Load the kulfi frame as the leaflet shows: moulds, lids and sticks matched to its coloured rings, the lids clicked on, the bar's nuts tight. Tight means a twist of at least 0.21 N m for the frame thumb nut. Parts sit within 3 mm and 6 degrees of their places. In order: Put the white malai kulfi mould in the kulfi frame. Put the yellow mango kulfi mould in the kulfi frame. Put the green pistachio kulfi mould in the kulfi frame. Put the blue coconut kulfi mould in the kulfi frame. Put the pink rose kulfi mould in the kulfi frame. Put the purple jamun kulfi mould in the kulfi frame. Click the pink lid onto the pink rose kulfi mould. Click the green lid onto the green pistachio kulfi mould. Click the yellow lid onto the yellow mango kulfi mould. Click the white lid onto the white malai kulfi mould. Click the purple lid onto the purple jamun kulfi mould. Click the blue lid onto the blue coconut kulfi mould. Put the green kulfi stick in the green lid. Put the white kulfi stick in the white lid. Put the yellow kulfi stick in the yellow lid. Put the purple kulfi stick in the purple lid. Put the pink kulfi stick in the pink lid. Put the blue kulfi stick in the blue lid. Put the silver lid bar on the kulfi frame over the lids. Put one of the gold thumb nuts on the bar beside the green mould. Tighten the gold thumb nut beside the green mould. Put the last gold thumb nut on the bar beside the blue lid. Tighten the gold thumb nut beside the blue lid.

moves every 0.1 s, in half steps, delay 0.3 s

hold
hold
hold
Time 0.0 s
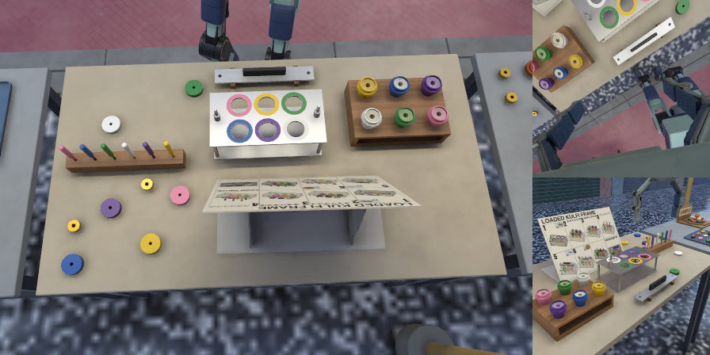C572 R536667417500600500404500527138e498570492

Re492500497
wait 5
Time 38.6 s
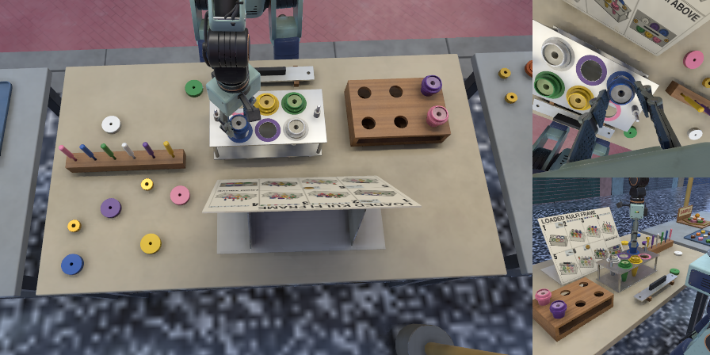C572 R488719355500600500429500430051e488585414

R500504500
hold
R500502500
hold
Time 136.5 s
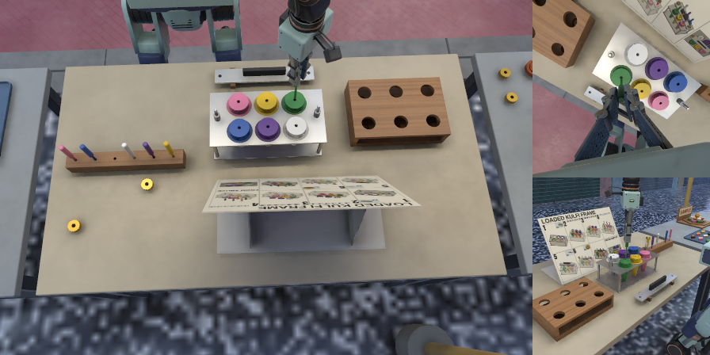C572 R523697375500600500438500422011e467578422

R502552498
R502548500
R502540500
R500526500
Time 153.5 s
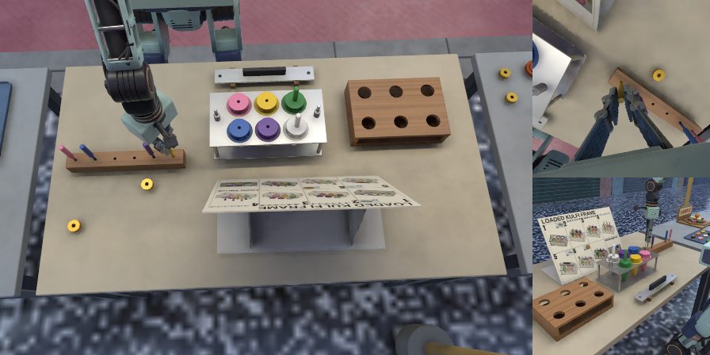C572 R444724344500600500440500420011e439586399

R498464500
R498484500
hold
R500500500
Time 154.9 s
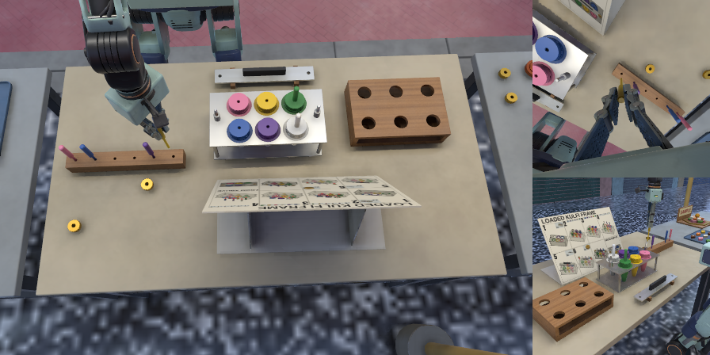C572 R445701344500600500440500420011e439577414

R594498547
R592500547500498500500
R592500547
R592500549502498498500
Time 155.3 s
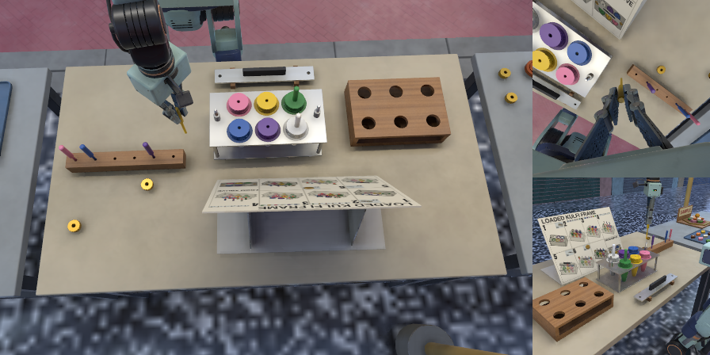C572 R462695353500600499441499419011e445573424

R594500549502496498500
R594498547
R592498545
R586500543500498500500
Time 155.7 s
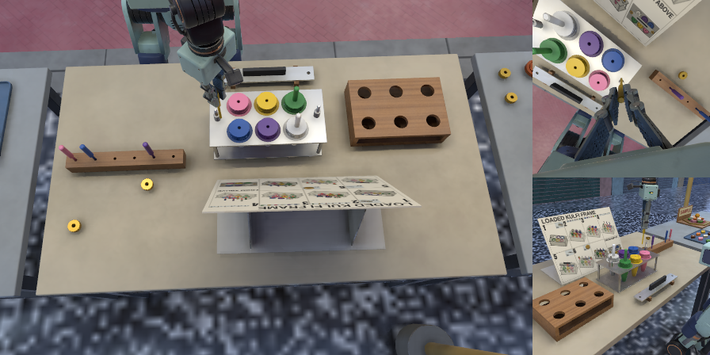C572 R480695362499600499442499419011e448573426

R563500533
R538500519
R519500507
R506500502
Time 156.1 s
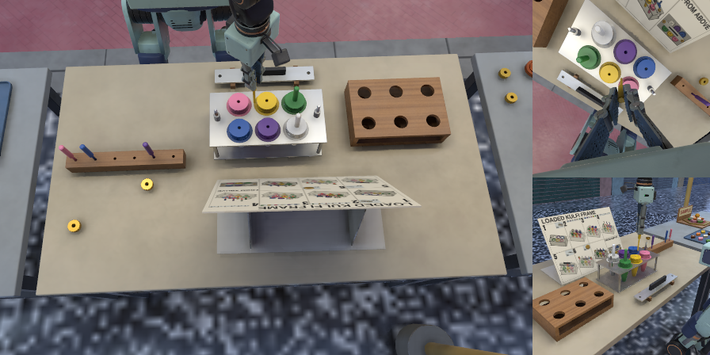C572 R500695372499600500443499418011e454573427

hold
hold
R500502500
R500508500500498498500
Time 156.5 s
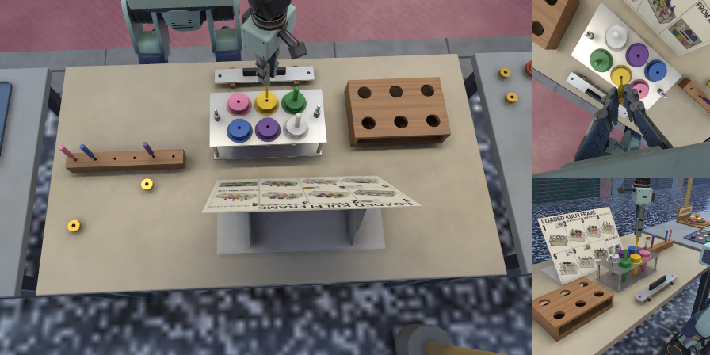C572 R505695374500600500443500418011e455573427

R498514500
R498520500
R500526498
R502532500
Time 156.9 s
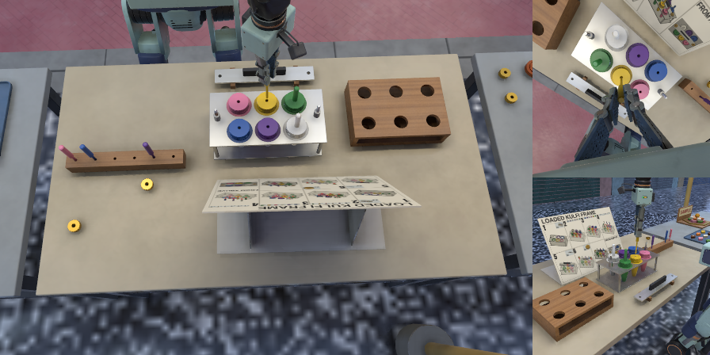C572 R505695374500600500444500417011e455573427

R502542500
R500554500
R500554498
R502544498
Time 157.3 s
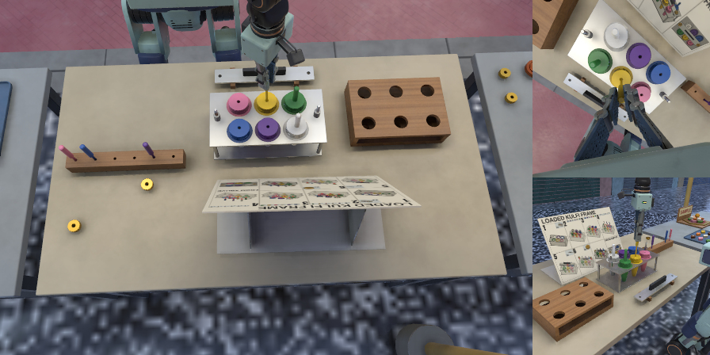C572 R505702374501600500444500417011e457576422

R500530500
R500516500
hold
hold
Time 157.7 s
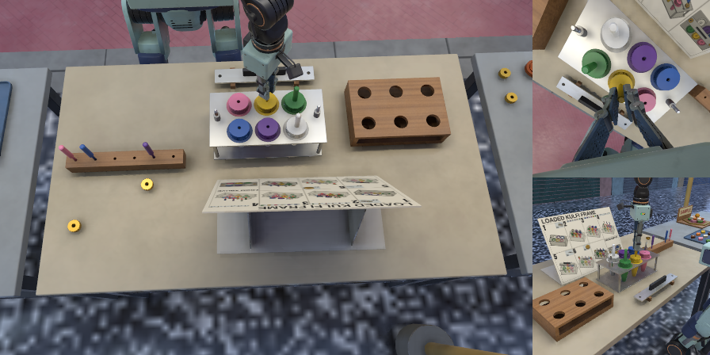C572 R505713374500600500444500417011e461579416

R500504500500500500514
R500504500500500500512
hold
hold
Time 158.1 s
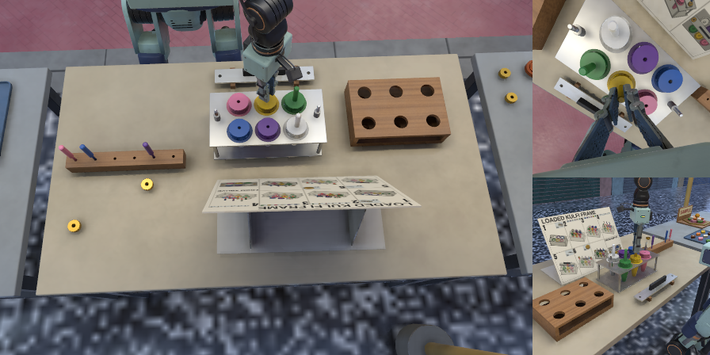C572 R505714374501600500444500417011e461579416

hold
R500498500
hold
hold
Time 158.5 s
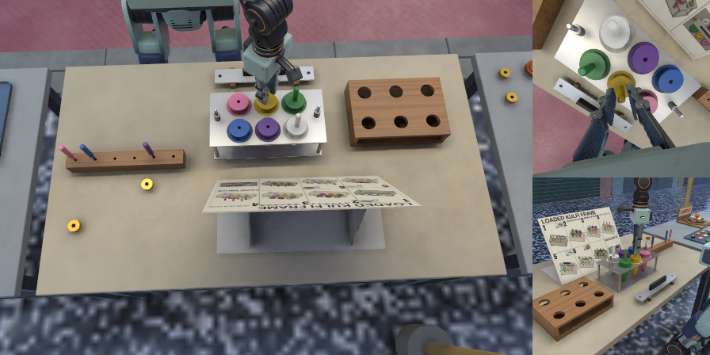C572 R505714374500600500444500417023e461579415

hold
R500486500
R500468500
R498444500
R494430498500500500507
R475440490
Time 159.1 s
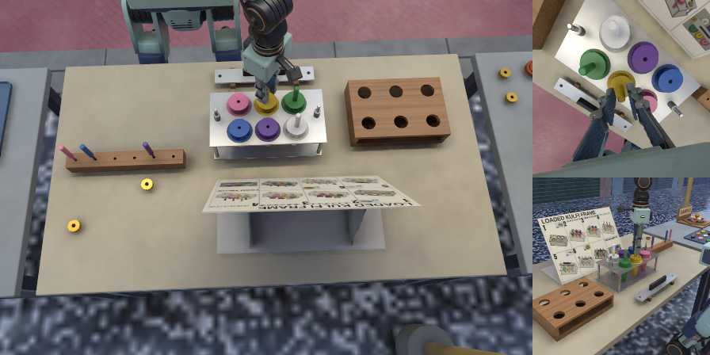C572 R505713374501600500444500417023e461579416

R452462480
R427492470
R411516463502498502500
R402526458
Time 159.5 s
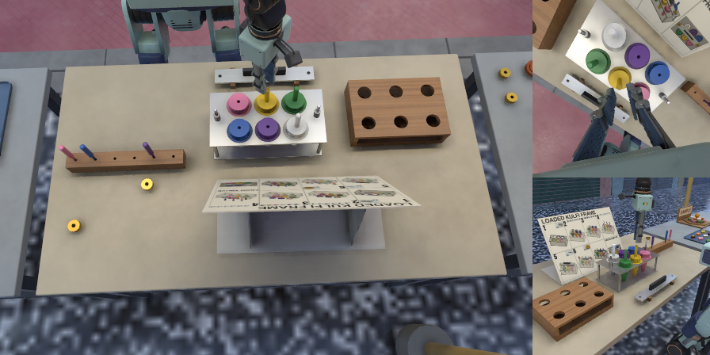C572 R503700373501600499444500417024e455574424

R404526459500498500500
R404524459
R404524459
R402526458500498502500
